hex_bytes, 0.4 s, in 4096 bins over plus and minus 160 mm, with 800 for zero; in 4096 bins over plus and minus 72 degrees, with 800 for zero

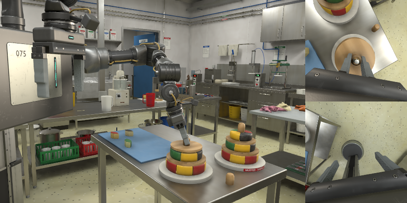R -191 57 523, 0 100 0, -29 0 -96, 110. L 142 304 951, 37 93 -4, -11 0 -99, 27. Base. Camera 439, 0 15 99, 100 -2 0

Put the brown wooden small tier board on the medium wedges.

8008008008008008000007F3802825800800800CA8800800800
